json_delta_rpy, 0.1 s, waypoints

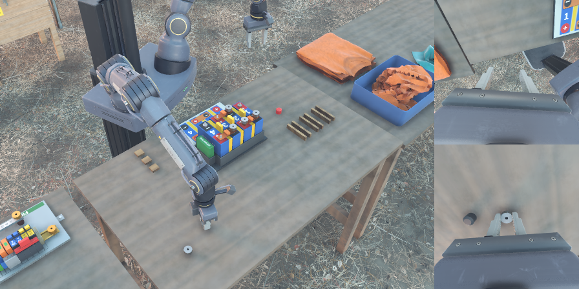R 571 -442 23, 0 0 -100, 77 -63 0, 25. L 371 329 217, 0 0 -100, -63 -77 0, 58. Base. Camera 992 -1107 1213, -34 60 -72, 87 49 0

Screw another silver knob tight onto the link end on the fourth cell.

{"right": {"position": {"x": -2.1, "y": 4.3, "z": 14.5}, "rotation": {"roll": 0.1, "pitch": -0.1, "yaw": 0.1}, "grip": 0.00}, "left": {"position": {"x": -0.5, "y": 0.4, "z": -0.1}}}
